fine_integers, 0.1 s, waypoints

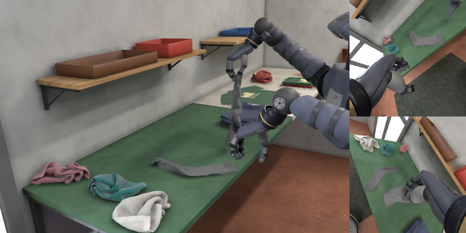R 459 -125 349, 1 0 -100, 99 11 1, 0, tips 17 47 121, 19 62 126, 3 55 124, -13 51 122, -28 54 110. L 459 289 193, 0 0 -100, -82 58 0, 52, tips 15 -13 124, 21 -80 125, 4 -80 125, -13 -81 122, -27 -83 109. Base. Camera 601 1229 647, 9 -94 -32, -100 -7 -5
45907,-12509,34940,20956,23332,129,0,1651,4729,12129,1937,6207,12607,315,5525,12447,-1281,5139,12156,-2786,5397,10956,45912,28881,19271,-14431,27898,-27,5165,1471,-1330,12403,2136,-7987,12503,385,-8004,12503,-1259,-8097,12161,-2713,-8306,10920,0,0,0

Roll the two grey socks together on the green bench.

40088,-6954,36565,21605,22445,353,0,2162,7963,10005,1994,3402,11370,455,4436,11920,-1282,5227,12158,-2771,5537,10958,45861,28859,19303,-14478,27781,30,5108,1476,-1352,12403,2132,-7962,12505,390,-7924,12502,-1257,-8112,12163,-2704,-8306,10921,40,0,10
